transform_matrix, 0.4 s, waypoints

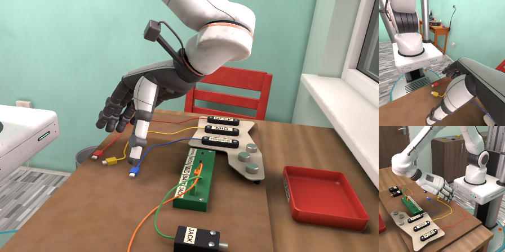R 412 18 832, -36 -30 -89, -65 76 1, 136, tips 22 -16 175, 30 149 177, 5 149 178, -18 150 173, -40 147 146. Base. Camera 621 -515 1106, -12 91 -40, 99 15 6
matrix: -0.667 -0.655 -0.356 0.412 -0.583 0.756 -0.298 0.018 0.464 0.009 -0.886 0.832; gripper: 0.136; thumb: 0.022 -0.016 0.175; index: 0.030 0.149 0.177; middle: 0.005 0.149 0.178; ring: -0.018 0.150 0.173; little: -0.040 0.147 0.146
base: 0.000 0.000 0.000

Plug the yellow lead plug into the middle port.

matrix: -0.670 -0.654 -0.352 0.412 -0.581 0.757 -0.299 0.018 0.462 0.005 -0.887 0.832; gripper: 0.099; thumb: 0.022 -0.015 0.175; index: 0.022 0.148 0.177; middle: 0.008 0.062 0.113; ring: -0.014 0.057 0.101; little: -0.030 0.055 0.103
